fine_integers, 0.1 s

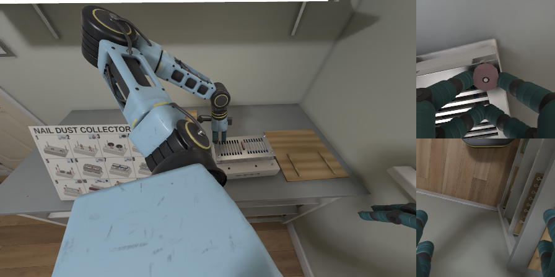R 411 -22 275, 0 0 -100, 0 100 0, 112, tips 19 -66 131, 19 66 131, -19 66 131, -19 -66 131. L 255 456 100, 8 -4 -100, 43 90 0, 19, tips 18 17 130, 19 -18 131, -19 -5 126, -19 5 126. Base. Head 72 49. Camera 77 76 578, 20 63 -75, 95 -30 0
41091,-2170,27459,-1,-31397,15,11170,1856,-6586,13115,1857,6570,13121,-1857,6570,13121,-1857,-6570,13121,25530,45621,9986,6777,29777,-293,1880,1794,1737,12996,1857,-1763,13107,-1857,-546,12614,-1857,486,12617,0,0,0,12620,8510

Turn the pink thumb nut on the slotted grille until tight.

41076,-2163,27456,-1,-31403,27,11170,1856,-6583,13116,1857,6567,13123,-1857,6567,13123,-1857,-6567,13123,25385,45575,10004,7686,29570,-353,383,1890,-869,11689,1857,2131,10608,-1857,1854,11005,-1857,-1910,11017,4,-17,-6,12615,8510
